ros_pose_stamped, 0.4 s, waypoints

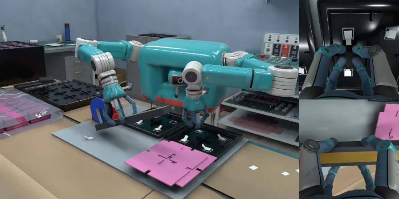R 562 5 850, 8 47 -88, 80 49 34, 58, tips 0 -37 122, 37 0 122, 0 34 122, -34 0 122. L 363 206 807, -21 4 -98, -56 81 16, 22, tips 0 18 123, 18 0 123, 0 -17 123, -18 0 123. Base. Camera 1293 535 1219, -82 -48 -31, -51 86 2
right_pose: {position: {x: 0.5624, y: 0.0055, z: 0.8500}, orientation: {x: -0.447, y: -0.859, z: -0.237, w: 0.074}}
right_gripper: {position: 0.0580}
right_thumb: {thumb_x: 0.0000, thumb_y: -0.0374, thumb_z: 0.1223}
right_index: {index_x: 0.0374, index_y: 0.0000, index_z: 0.1225}
right_middle: {middle_x: 0.0000, middle_y: 0.0341, middle_z: 0.1221}
right_ring: {ring_x: -0.0342, ring_y: 0.0000, ring_z: 0.1223}
left_pose: {position: {x: 0.3631, y: 0.2061, z: 0.8074}, orientation: {x: 0.301, y: -0.947, z: -0.054, w: 0.096}}
left_gripper: {position: 0.0219}
left_thumb: {thumb_x: 0.0000, thumb_y: 0.0178, thumb_z: 0.1229}
left_index: {index_x: 0.0176, index_y: 0.0000, index_z: 0.1233}
left_middle: {middle_x: 0.0000, middle_y: -0.0174, middle_z: 0.1229}
left_ring: {ring_x: -0.0177, ring_y: 0.0000, ring_z: 0.1228}
base: {forward: 0.0000, left: 0.0000, turn_left: 0.000}

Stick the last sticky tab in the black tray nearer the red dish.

right_pose: {position: {x: 0.5440, y: -0.0712, z: 0.8046}, orientation: {x: -0.458, y: -0.883, z: -0.096, w: 0.034}}
right_gripper: {position: 0.0430}
right_thumb: {thumb_x: 0.0000, thumb_y: -0.0070, thumb_z: 0.1096}
right_index: {index_x: -0.0036, index_y: -0.0030, index_z: 0.1025}
right_middle: {middle_x: 0.0020, middle_y: -0.0030, middle_z: 0.1041}
right_ring: {ring_x: 0.0028, ring_y: -0.0030, ring_z: 0.1032}
left_pose: {position: {x: 0.3623, y: 0.2060, z: 0.8076}, orientation: {x: 0.301, y: -0.947, z: -0.054, w: 0.095}}
left_thumb: {thumb_x: 0.0000, thumb_y: 0.0180, thumb_z: 0.1228}
left_index: {index_x: 0.0171, index_y: 0.0000, index_z: 0.1226}
left_middle: {middle_x: 0.0000, middle_y: -0.0178, middle_z: 0.1230}
left_ring: {ring_x: -0.0180, ring_y: 0.0000, ring_z: 0.1229}
